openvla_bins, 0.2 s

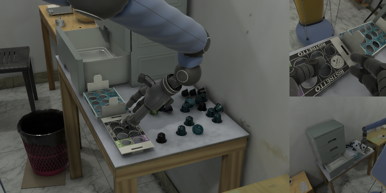R -45 55 1276, -63 46 62, 27 -62 74, 50, tips 0 -37 177, 15 35 178, -15 36 179. Base. Camera 695, 0 -89 -46

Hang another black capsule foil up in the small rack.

147 133 119 106 149 98 84 128 128 128 128 128 128 128 128 128 128 128 128
